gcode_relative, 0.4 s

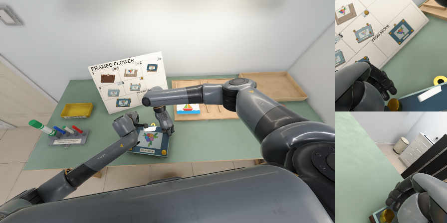R 429 -60 805, -1 1 -100, -96 -27 1, 31, tips 17 23 124, 26 70 124, 6 71 125, -13 40 67. L 485 117 805, -1 -1 -100, -100 -1 1, 30, tips 17 -23 123, 26 -70 125, 6 -70 125, -13 -40 66. Base. Head -9 57. Camera 119 -11 1469, 54 -8 -84, -16 -99 0

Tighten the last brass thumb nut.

T1 G91 G1 X0.0 Y0.0 Z0.0 A0.0 B0.0 C0.0 S30.1
T2 G91 G1 X-0.8 Y0.4 Z-2.1 A0.0 B0.0 C0.0 S29.9
